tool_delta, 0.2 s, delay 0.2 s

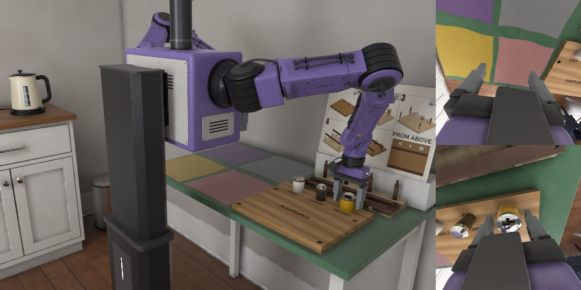R 422 514 1082, 0 100 0, 66 0 -75, 68. L 69 355 1428, 0 100 0, 66 0 -76, 94. Base. Camera 567, 0 29 96, 100 -1 0

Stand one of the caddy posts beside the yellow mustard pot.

R504502461500500500497 L500500500 B500500500
